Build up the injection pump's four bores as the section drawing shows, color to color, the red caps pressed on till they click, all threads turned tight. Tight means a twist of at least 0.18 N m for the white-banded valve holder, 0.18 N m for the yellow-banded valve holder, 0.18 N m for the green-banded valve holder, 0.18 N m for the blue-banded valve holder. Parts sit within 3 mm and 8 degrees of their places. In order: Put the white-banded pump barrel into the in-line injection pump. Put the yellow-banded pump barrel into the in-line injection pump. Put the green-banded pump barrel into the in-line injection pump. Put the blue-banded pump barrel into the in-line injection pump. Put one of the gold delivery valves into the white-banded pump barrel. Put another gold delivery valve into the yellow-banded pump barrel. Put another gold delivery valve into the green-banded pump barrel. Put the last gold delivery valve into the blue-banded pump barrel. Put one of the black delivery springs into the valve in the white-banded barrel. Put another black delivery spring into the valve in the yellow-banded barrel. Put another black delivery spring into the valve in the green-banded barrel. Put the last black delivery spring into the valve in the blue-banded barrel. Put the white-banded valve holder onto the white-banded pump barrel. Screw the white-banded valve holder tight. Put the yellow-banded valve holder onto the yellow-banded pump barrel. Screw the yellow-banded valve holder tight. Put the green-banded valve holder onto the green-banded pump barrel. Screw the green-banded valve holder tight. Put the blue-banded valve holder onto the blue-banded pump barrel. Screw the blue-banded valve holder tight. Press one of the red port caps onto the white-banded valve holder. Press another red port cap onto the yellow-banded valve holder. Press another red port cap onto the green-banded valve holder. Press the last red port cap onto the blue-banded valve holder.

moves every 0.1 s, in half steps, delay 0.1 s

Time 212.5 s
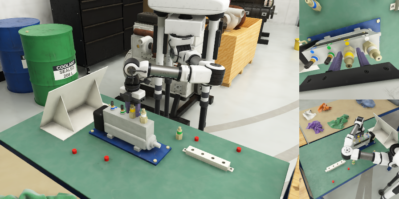C529 R483658498500600499592500460044e571611507

R500500500502394501500
R500500500500394500500
R500500500501394498500
R500500500501394498500
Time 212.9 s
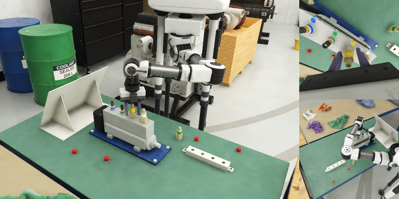C529 R483658498500600500593500538044e571609507

R500500500500392500500
R500500500500392500500
R500500500500394500500
R500500500500394500500
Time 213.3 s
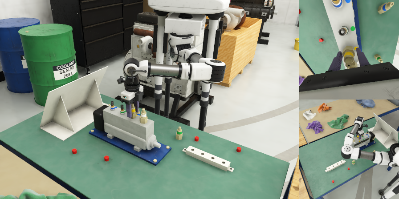C529 R483658498500600500537500593044e571607508

R500498500500394500500e504494502
R500498500500394500500
R500500500500392500500
R501500498501392498500
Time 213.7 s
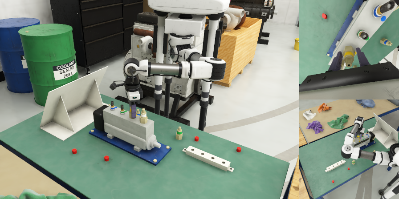C529 R483658498500600500458500591044e572604508

R501500498501394498500
R500500500500394500500
R499500502500394500500
R500500500500394500500e499488502
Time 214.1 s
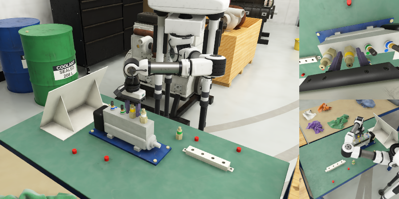C529 R483658498500600500406500533044e572600509

R500500500500394500500
R500500500500392500500
R500500500501392498500
R500500500501394498500
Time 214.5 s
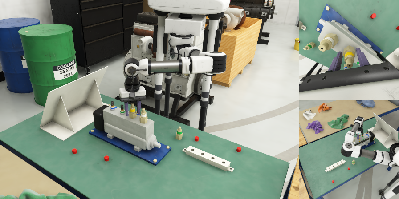C529 R483658498500600500411500454044e571597509

R500500500500394500500
R500498500500400500500e500484504
R500500500500438500500
hold
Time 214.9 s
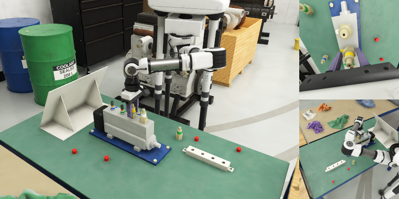C529 R483658498500600500458500409044e571593510

hold
R500500500500500500460
R500500500500500500460
R500500500500500500460
hold
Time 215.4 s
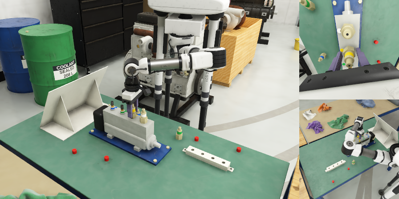C529 R483658498500600500459500409039e571593510

R502500501500500500468
hold
R502500501500508500500
R500500500500544500500
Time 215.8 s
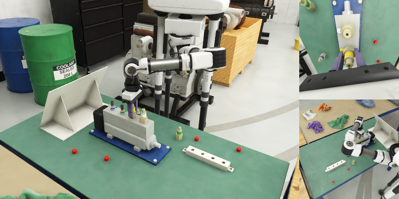C529 R483658498500600500459500409032e571593510

R500500500500582500500
R502500501500600500500
R502500501500604500500
R502500501500604500500
